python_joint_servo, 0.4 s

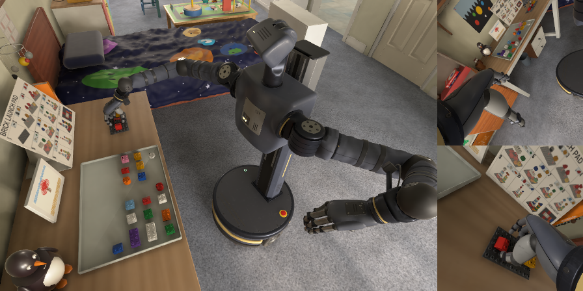R joints 43 71 -42 81 66 -55 17, 577 -533 50, -1 0 -100, 99 -17 -1, 31, tips 15 15 124, 15 78 126, 7 42 71, -10 41 63, -22 40 56. L joints 91 126 -60 116 132 -92 -44, 223 470 284, 0 0 -100, -71 70 0, 96, tips 15 12 123, 21 -106 124, 4 -106 125, -13 -107 122, -28 -104 102. Torso joints 542. Base. Camera 635 535 902, -37 -56 -74, -84 54 2
right.servo_j([0.756, 1.244, -0.733, 1.422, 1.154, -0.966, 0.296])
right.gripper.move(0.031)
right.move_thumb(0.015, 0.015, 0.124)
right.move_index(0.015, 0.078, 0.126)
right.move_middle(0.007, 0.042, 0.071)
right.move_ring(-0.010, 0.041, 0.063)
right.move_little(-0.022, 0.040, 0.056)
left.servo_j([1.589, 2.195, -1.046, 2.017, 2.309, -1.612, -0.767])
left.gripper.move(0.096)
left.move_thumb(0.015, 0.012, 0.123)
left.move_index(0.021, -0.106, 0.124)
left.move_middle(0.004, -0.106, 0.125)
left.move_ring(-0.013, -0.107, 0.122)
left.move_little(-0.028, -0.104, 0.102)
torso.move(0.542)
base.move(0.000, 0.000, 0.000)

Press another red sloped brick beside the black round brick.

right.servo_j([0.828, 1.253, -0.763, 1.684, 1.050, -1.122, 0.547])
right.gripper.move(0.030)
right.move_thumb(0.015, 0.016, 0.124)
right.move_index(0.015, 0.078, 0.125)
right.move_middle(0.006, 0.043, 0.074)
right.move_ring(-0.010, 0.041, 0.066)
right.move_little(-0.022, 0.040, 0.057)
left.servo_j([1.589, 2.196, -1.048, 2.019, 2.308, -1.610, -0.767])
